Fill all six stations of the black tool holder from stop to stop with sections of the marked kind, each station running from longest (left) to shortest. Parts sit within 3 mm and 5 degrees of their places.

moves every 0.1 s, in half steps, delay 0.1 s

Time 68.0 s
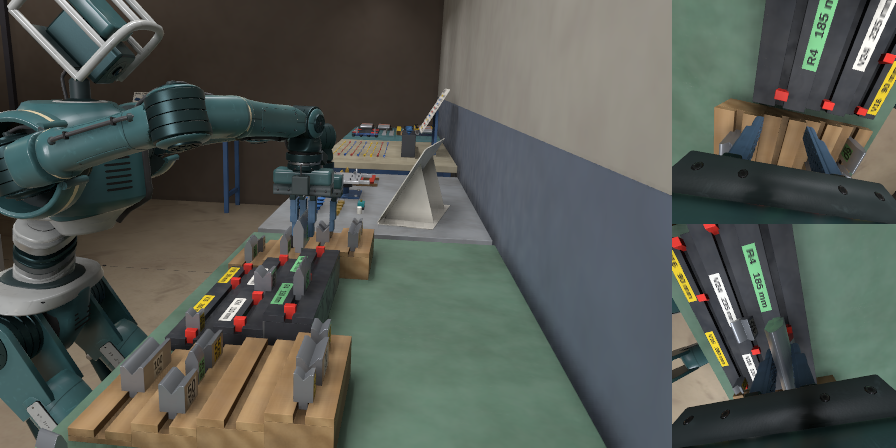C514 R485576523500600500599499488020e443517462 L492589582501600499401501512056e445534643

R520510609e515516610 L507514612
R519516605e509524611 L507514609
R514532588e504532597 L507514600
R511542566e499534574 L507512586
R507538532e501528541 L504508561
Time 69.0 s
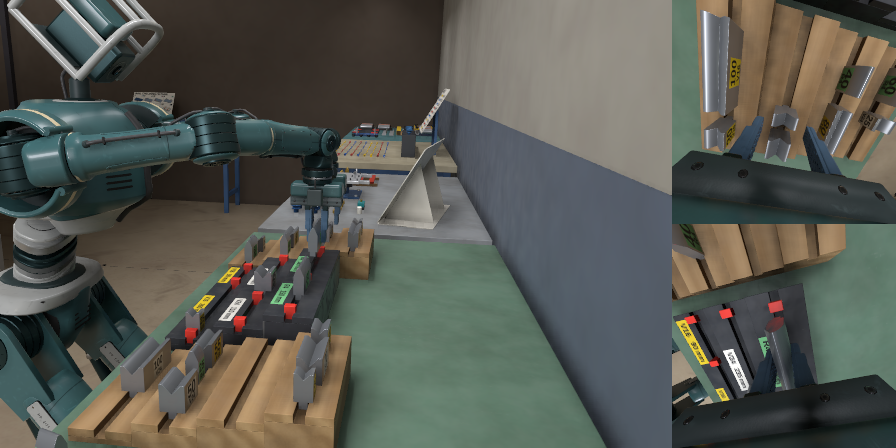C514 R491589555501600500599499488020e446528496 L495594620501600500401501512056e429537659

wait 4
L498498500
hold
L498498500
hold
hold
R500500502 L498506500
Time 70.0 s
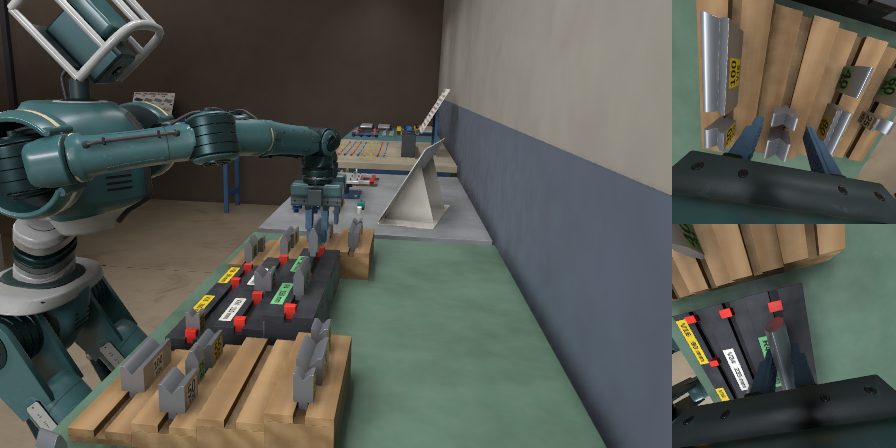C514 R491589555501600500599499488020e446528496 L494594620501600500401501512056e429537659

R501508504500502502500 L500512500
R501514504 L500520500
R499516504 L500522500
R498516501 L498526500500498500500
R498514501 L498526500
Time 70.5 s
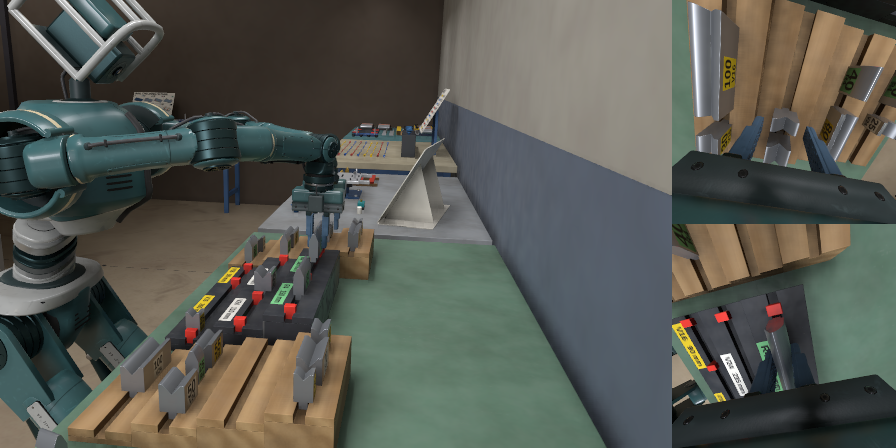C514 R492593556500600500599500487020e446530497 L494598620501600500401501512056e429538659

R500510500 L500520500
R500508502 L500514500
R499506504 L500508500
R499502504 L500504500498500500470
R499500504
